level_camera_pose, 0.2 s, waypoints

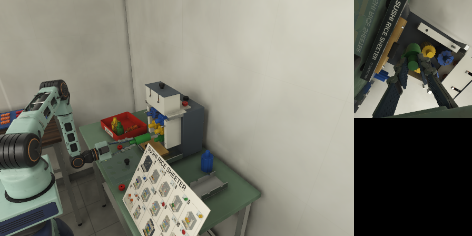R -255 723 1046, 84 1 54, -38 -71 60, 23. Base. Camera 841, 0 48 88, 100 0 0
R436681512584501554462429560023 B500500500

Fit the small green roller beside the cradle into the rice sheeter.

R438680513584501554462429560000
